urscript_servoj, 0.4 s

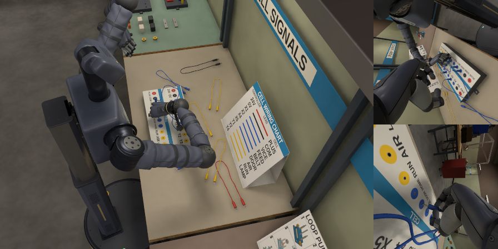R joints 62 11 -91 97 -77 51 69, 317 171 74, 14 62 -77, -98 22 0, 0, tips 16 35 106, 19 55 108, 7 45 63, -11 43 56, -22 42 51. L joints 139 13 111 114 48 99 -45, 300 420 291, 51 -25 -82, 40 91 -3, 14, tips 18 -27 106, 17 -67 108, 7 -44 74, -10 -41 66, -21 -39 59. Torso joints 753. Base. Camera -10 -879 1385, 26 55 -79, 91 -42 1
servoj([1.0844, 0.1949, -1.5924, 1.6915, -1.3387, 0.8849, 1.2104]) # right
rq_move(255) # right
set_thumb([0.016, 0.035, 0.106]) # right
set_index([0.019, 0.055, 0.108]) # right
set_middle([0.007, 0.045, 0.063]) # right
set_ring([-0.011, 0.043, 0.056]) # right
set_little([-0.022, 0.042, 0.051]) # right
servoj([2.4347, 0.2283, 1.9374, 1.9813, 0.8389, 1.7310, -0.7941]) # left
rq_move(219) # left
set_thumb([0.018, -0.027, 0.106]) # left
set_index([0.017, -0.067, 0.108]) # left
set_middle([0.007, -0.044, 0.074]) # left
set_ring([-0.010, -0.041, 0.066]) # left
set_little([-0.021, -0.039, 0.059]) # left
set_torso([0.753])
set_base([0.000, 0.000, 0.0000])

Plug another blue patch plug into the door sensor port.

servoj([0.9989, 0.2751, -1.5486, 1.7360, -1.3298, 0.8186, 1.0401]) # right
set_thumb([0.020, 0.052, 0.097]) # right
set_index([0.023, 0.039, 0.097]) # right
set_ring([-0.010, 0.043, 0.056]) # right
set_little([-0.022, 0.041, 0.051]) # right
servoj([2.4341, 0.2266, 1.9385, 1.9809, 0.8401, 1.7316, -0.7919]) # left
set_thumb([0.018, -0.026, 0.107]) # left
set_middle([0.007, -0.043, 0.074]) # left
set_little([-0.021, -0.040, 0.059]) # left
